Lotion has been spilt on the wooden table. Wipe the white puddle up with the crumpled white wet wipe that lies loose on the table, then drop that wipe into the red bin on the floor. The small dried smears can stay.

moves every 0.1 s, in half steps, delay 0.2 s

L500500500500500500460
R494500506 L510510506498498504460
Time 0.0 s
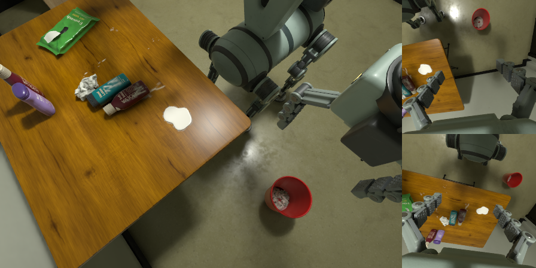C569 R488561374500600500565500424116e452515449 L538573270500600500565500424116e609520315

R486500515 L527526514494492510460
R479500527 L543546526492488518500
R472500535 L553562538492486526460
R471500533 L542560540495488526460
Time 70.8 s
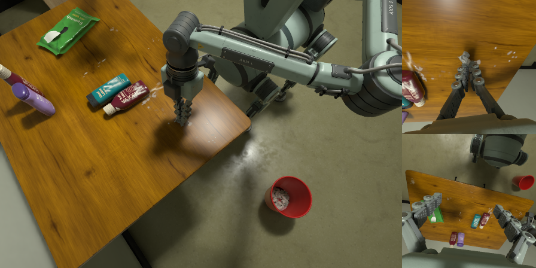C569 R459560406500600500565500424116e443529484 L481628313488598483582500443003e569574298

L512500493
L512500493
L512500493
L513500495
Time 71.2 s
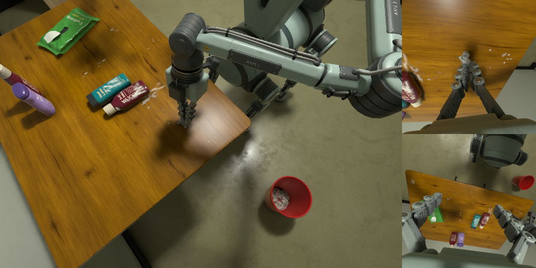C569 R459560406500600500565500424116e443529484 L484628311488598483583500444003e572575298

L513502495
L512500493
L509500492
L512500493
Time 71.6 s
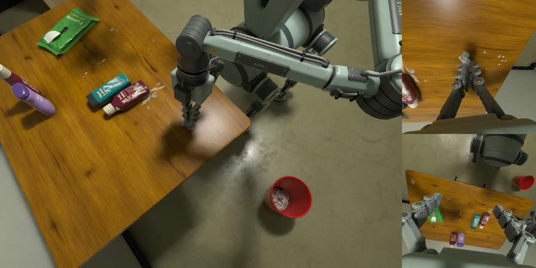C569 R459560406500600500565500424116e443529484 L486628310488598483583500444003e575575297

L515500491
L517500490
L515500491
L515500491
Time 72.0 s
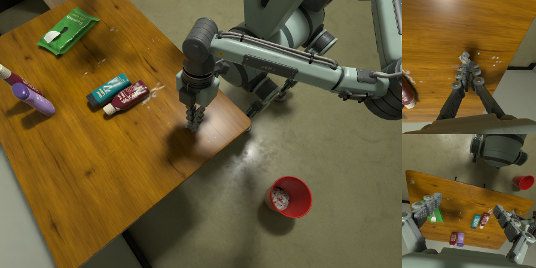C569 R459560406500600500565500424116e443529484 L490628308488598483583500444003e579575297

L515500491
L514500489
L514500489
L514500492
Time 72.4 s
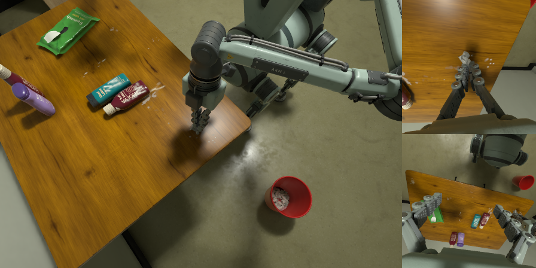C569 R459560406500600500565500424116e443529484 L493628305488598483583500444003e582575296

L515500491
L514500489
L514500489
L514500489
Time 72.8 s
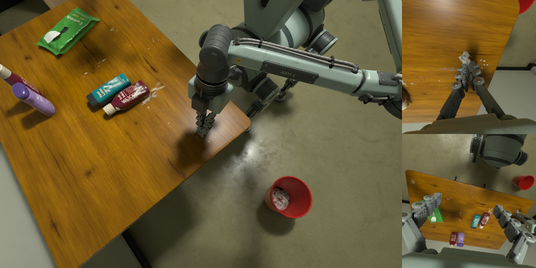C569 R459560406500600500565500424116e443529484 L496628304488598483583500444003e586575296

L514500489
L514500492
L514500492e516490500
L512500493e512490500
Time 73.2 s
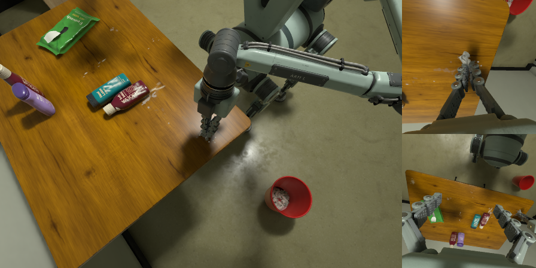C569 R459560406500600500565500424116e443529484 L499628301488598483583500444003e590575296

L506500494e507500500
L504502495e503504501
L507500496e507500500
L507500496e507500500
